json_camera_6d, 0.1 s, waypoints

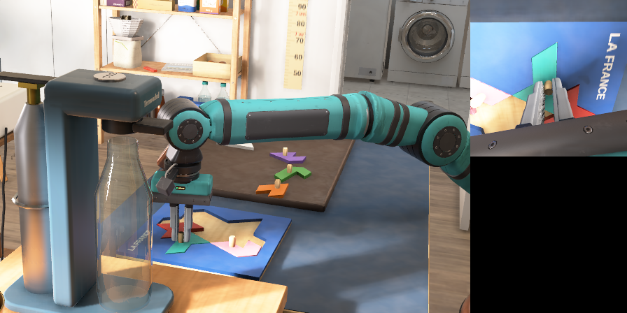R -104 151 1367, -4 94 34, -100 -6 5, 12. Camera 633, 4 -94 -33
{"arm": {"position": [-0.104, 0.151, 1.367], "rotation": [-0.072, 0.333, -0.940, -0.997, -0.064, 0.053], "gripper": 0.012}}

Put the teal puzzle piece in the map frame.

{"arm": {"position": [-0.105, 0.153, 1.367], "rotation": [-0.084, 0.332, -0.939, -0.996, -0.062, 0.067], "gripper": 0.027}}
